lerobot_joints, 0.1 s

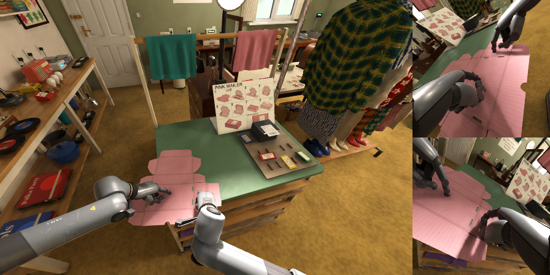R joints -1 23 -61 115 -26 -78 76, 395 -14 807, 6 9 -99, 99 -13 4, 0, tips 35 77 95, 30 110 120, 6 40 65, -13 38 60. L joints 17 71 -54 123 50 -38 15, 437 178 813, -12 -2 -99, -71 70 7, 0, tips 35 -77 94, 30 -116 118, 6 -40 65, -13 -38 60. Torso joints 695. Base. Head -6 43. Camera 131 -9 1455, 73 -7 -68, -10 -100 0
{"right_j1.pos": -0.6, "right_j2.pos": 23.3, "right_j3.pos": -61.2, "right_j4.pos": 115.3, "right_j5.pos": -25.9, "right_j6.pos": -77.8, "right_j7.pos": 75.9, "right_grip.pos": 0, "right_thumb_x.pos": 35.3, "right_thumb_y.pos": 76.9, "right_thumb_z.pos": 94.5, "right_index_x.pos": 29.6, "right_index_y.pos": 110.4, "right_index_z.pos": 120.3, "right_middle_x.pos": 5.6, "right_middle_y.pos": 40.2, "right_middle_z.pos": 64.8, "right_ring_x.pos": -13.0, "right_ring_y.pos": 37.7, "right_ring_z.pos": 59.8, "left_j1.pos": 16.6, "left_j2.pos": 70.5, "left_j3.pos": -54.0, "left_j4.pos": 123.0, "left_j5.pos": 50.0, "left_j6.pos": -38.2, "left_j7.pos": 15.0, "left_grip.pos": 0, "left_thumb_x.pos": 35.3, "left_thumb_y.pos": -76.9, "left_thumb_z.pos": 94.5, "left_index_x.pos": 30.2, "left_index_y.pos": -116.1, "left_index_z.pos": 118.3, "left_middle_x.pos": 5.6, "left_middle_y.pos": -40.1, "left_middle_z.pos": 64.8, "left_ring_x.pos": -13.0, "left_ring_y.pos": -37.6, "left_ring_z.pos": 59.8, "t1.pos": 694.5, "forward.pos": 0.0, "left.pos": 0.0, "turn_left.pos": 0.0, "pan.pos": -5.7, "tilt.pos": 43.0}

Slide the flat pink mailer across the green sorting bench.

{"right_j1.pos": -0.5, "right_j2.pos": 22.7, "right_j3.pos": -60.9, "right_j4.pos": 114.5, "right_j5.pos": -23.1, "right_j6.pos": -78.8, "right_j7.pos": 74.7, "right_grip.pos": 0, "right_thumb_x.pos": 35.3, "right_thumb_y.pos": 76.9, "right_thumb_z.pos": 94.5, "right_index_x.pos": 26.6, "right_index_y.pos": 84.4, "right_index_z.pos": 126.3, "right_middle_x.pos": 5.6, "right_middle_y.pos": 39.8, "right_middle_z.pos": 64.8, "right_ring_x.pos": -12.8, "right_ring_y.pos": 37.7, "right_ring_z.pos": 59.7, "left_j1.pos": 17.5, "left_j2.pos": 69.8, "left_j3.pos": -54.9, "left_j4.pos": 122.3, "left_j5.pos": 50.4, "left_j6.pos": -40.2, "left_j7.pos": 14.8, "left_grip.pos": 0, "left_thumb_x.pos": 35.5, "left_thumb_y.pos": -76.4, "left_thumb_z.pos": 94.6, "left_index_x.pos": 29.1, "left_index_y.pos": -101.8, "left_index_z.pos": 123.3, "left_middle_x.pos": 5.6, "left_middle_y.pos": -39.7, "left_middle_z.pos": 64.8, "left_ring_x.pos": -12.8, "left_ring_y.pos": -37.6, "left_ring_z.pos": 59.7, "t1.pos": 693.6, "forward.pos": -0.1, "left.pos": 0.0, "turn_left.pos": 0.0, "pan.pos": -5.5, "tilt.pos": 43.0}
